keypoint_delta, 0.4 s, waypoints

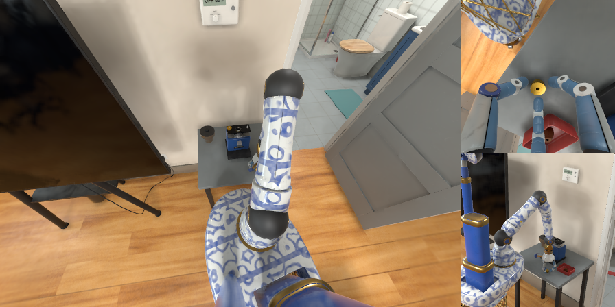R 161 795 425, 0 100 -1, -30 1 95, 39, tips 0 -27 146, 24 14 147, -23 14 146. Base. Camera 1476, 0 83 56, 100 0 0

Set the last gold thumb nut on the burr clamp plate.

R499507499501500507504499497t500505500i496498500m503498500 B500500500
